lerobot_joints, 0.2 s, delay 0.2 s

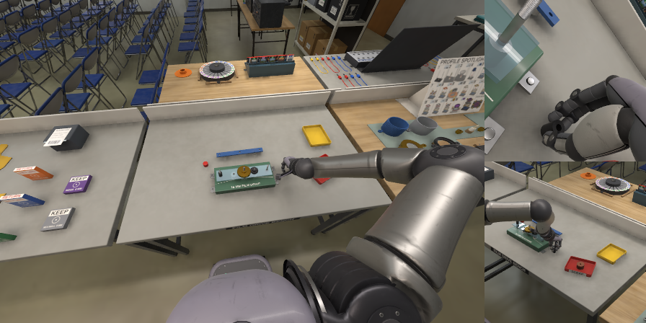R joints 118 59 22 114 28 35 -81, 475 -257 825, 0 0 -100, 100 -9 0, 9, tips 12 28 105, 20 49 106, 5 50 105, -8 34 50. Torso joints 788. Base. Head -8 55. Camera 122 -12 1450, 57 -8 -82, -14 -99 0
{"j1.pos": 117.9, "j2.pos": 58.6, "j3.pos": 22.1, "j4.pos": 113.9, "j5.pos": 28.4, "j6.pos": 35.3, "j7.pos": -80.8, "grip.pos": 11, "thumb_x.pos": 12.5, "thumb_y.pos": 28.1, "thumb_z.pos": 104.7, "index_x.pos": 20.1, "index_y.pos": 48.7, "index_z.pos": 105.5, "middle_x.pos": 4.9, "middle_y.pos": 50.3, "middle_z.pos": 104.9, "ring_x.pos": -8.5, "ring_y.pos": 34.0, "ring_z.pos": 50.2, "t1.pos": 788.2, "forward.pos": 0.0, "left.pos": 0.0, "turn_left.pos": 0.0, "pan.pos": -7.9, "tilt.pos": 55.0}

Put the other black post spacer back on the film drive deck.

{"j1.pos": 138.2, "j2.pos": 56.7, "j3.pos": 14.5, "j4.pos": 121.6, "j5.pos": 45.8, "j6.pos": 35.7, "j7.pos": -93.1, "grip.pos": 0, "thumb_x.pos": 12.8, "thumb_y.pos": 33.8, "thumb_z.pos": 103.3, "index_x.pos": 19.3, "index_y.pos": 44.8, "index_z.pos": 104.3, "middle_x.pos": 4.9, "middle_y.pos": 47.9, "middle_z.pos": 103.9, "ring_x.pos": -8.5, "ring_y.pos": 34.8, "ring_z.pos": 49.6, "t1.pos": 789.9, "forward.pos": 0.0, "left.pos": 0.0, "turn_left.pos": 0.0, "pan.pos": -7.8, "tilt.pos": 54.9}
